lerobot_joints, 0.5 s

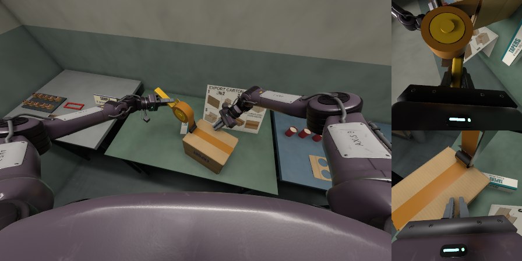R joints 79 25 -118 55 -40 47 -154, 552 -104 209, -20 62 -76, 95 30 0, 11. L joints 68 49 -102 70 6 42 137, 640 149 323, 38 -88 -27, 25 38 -89, 22. Torso joints 908. Base. Camera 125 2 846, 54 1 -84, 2 -100 0
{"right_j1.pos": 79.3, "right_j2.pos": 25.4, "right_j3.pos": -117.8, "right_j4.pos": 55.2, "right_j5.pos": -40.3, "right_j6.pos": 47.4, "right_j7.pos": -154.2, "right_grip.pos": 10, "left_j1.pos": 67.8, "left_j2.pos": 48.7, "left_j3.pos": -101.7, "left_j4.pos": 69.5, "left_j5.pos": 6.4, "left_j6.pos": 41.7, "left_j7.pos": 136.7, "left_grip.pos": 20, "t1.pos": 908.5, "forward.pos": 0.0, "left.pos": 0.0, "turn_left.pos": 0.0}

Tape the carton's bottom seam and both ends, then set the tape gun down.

{"right_j1.pos": 78.6, "right_j2.pos": 25.0, "right_j3.pos": -118.0, "right_j4.pos": 54.8, "right_j5.pos": -40.1, "right_j6.pos": 46.8, "right_j7.pos": -154.1, "right_grip.pos": 10, "left_j1.pos": 63.0, "left_j2.pos": 43.4, "left_j3.pos": -97.8, "left_j4.pos": 55.6, "left_j5.pos": 7.6, "left_j6.pos": 51.1, "left_j7.pos": 138.9, "left_grip.pos": 0, "t1.pos": 908.0, "forward.pos": 0.1, "left.pos": 0.1, "turn_left.pos": 0.0}
